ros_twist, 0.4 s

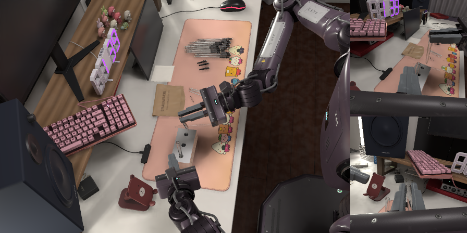R 529 -39 961, 89 43 -14, 45 -87 22, 10. L 536 92 934, 41 -85 -34, -90 -43 0, 0. Base. Camera 309 517 1837, 23 -52 -82, -97 -22 -13

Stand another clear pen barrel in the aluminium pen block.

right_twist: {linear: {x: 0.015, y: 0.024, z: -0.029}, angular: {x: 0.55, y: -0.03, z: -0.05}}
right_gripper: {position: 0.009}
left_twist: {linear: {x: 0.001, y: 0.001, z: 0.000}, angular: {x: 0.00, y: 0.00, z: 0.00}}
left_gripper: {position: 0.000}
cmd_vel: {linear: {x: 0.000, y: 0.000}, angular: {z: 0.000}}
